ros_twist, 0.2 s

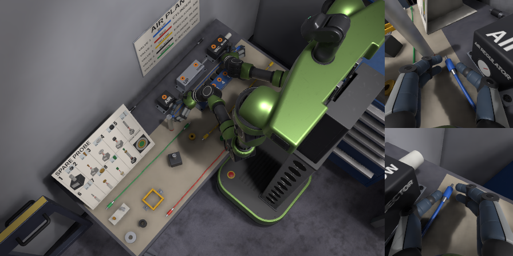R 498 -283 20, 20 -84 -50, -87 -39 31, 26, tips 0 -22 145, 12 21 146, -12 21 147. L 495 215 20, 18 85 -50, 87 -37 -31, 26, tips 0 22 145, 12 -21 147, -12 -21 147. Base. Camera -107 697 1862, 25 -25 -94, -75 -66 -2

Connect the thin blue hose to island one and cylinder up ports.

right_twist: {linear: {x: -0.005, y: 0.000, z: 0.000}, angular: {x: 0.00, y: -0.02, z: -0.13}}
right_gripper: {position: 0.026}
right_thumb: {thumb_x: 0.000, thumb_y: 0.000, thumb_z: 0.000}
right_index: {index_x: 0.000, index_y: 0.000, index_z: 0.000}
right_middle: {middle_x: 0.000, middle_y: 0.000, middle_z: 0.000}
left_twist: {linear: {x: -0.005, y: 0.004, z: 0.000}, angular: {x: 0.00, y: 0.02, z: 0.16}}
left_gripper: {position: 0.026}
left_thumb: {thumb_x: 0.000, thumb_y: 0.000, thumb_z: 0.000}
left_index: {index_x: 0.000, index_y: 0.000, index_z: 0.000}
left_middle: {middle_x: 0.000, middle_y: 0.000, middle_z: 0.000}
cmd_vel: {linear: {x: 0.000, y: 0.000}, angular: {z: 0.00}}
